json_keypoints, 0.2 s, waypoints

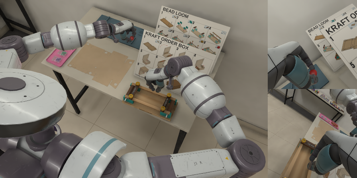R 584 -135 982, -1 -8 -100, 2 100 -8, 0, tips 22 46 154, 25 70 155, 9 55 93. L 863 160 964, 27 -17 -95, -92 22 -31, 7, tips 22 -39 153, 24 -76 154, 9 -56 79. Base. Camera -41 -398 2068, 45 28 -85, 47 -88 -5
{"right": {"points": [585.3, -125.7, 1101.1, 583.5, -145.1, 982.3, 584.0, -125.2, 980.7], "thumb": [21.8, 46.0, 153.6], "index": [24.6, 70.4, 154.5], "middle": [8.7, 54.7, 92.7]}, "left": {"points": [830.3, 180.7, 1077.8, 851.0, 162.8, 960.2, 875.6, 157.0, 968.5], "thumb": [21.9, -38.8, 152.8], "index": [24.2, -75.9, 154.3], "middle": [8.5, -55.6, 79.0]}, "base": [0.0, 0.0, 0.000]}

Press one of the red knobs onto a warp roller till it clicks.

{"right": {"points": [638.0, -39.5, 1110.5, 626.0, -62.1, 992.8, 635.6, -44.7, 990.2], "thumb": [21.8, 46.1, 153.6], "index": [24.7, 70.1, 155.0], "middle": [8.7, 54.8, 92.7]}, "left": {"points": [698.3, 147.9, 1073.8, 739.6, 148.4, 960.6, 755.3, 138.4, 968.1], "thumb": [31.1, -84.3, 131.3], "index": [32.3, -33.9, 132.4], "middle": [8.5, -54.7, 79.6]}, "base": [-0.7, 0.2, 0.000]}
